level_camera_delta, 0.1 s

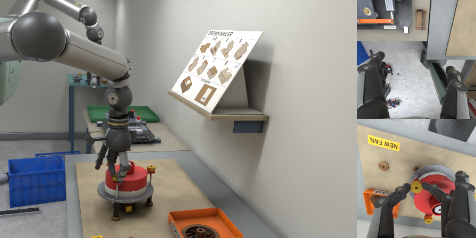R -150 415 963, 1 100 0, -59 1 81, 22, tips 0 -21 145, 23 86 142, 0 19 146, -23 84 143. L -376 259 1628, 0 100 0, 24 0 -97, 126, tips 0 76 145, 23 -74 147, 0 -74 147, -23 -74 147. Base. Camera 572, 2 23 97, 100 -8 0

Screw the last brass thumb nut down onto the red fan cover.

R503500502500465500501t500499500i500500500m500500500r500501500 L501500500 B500500500
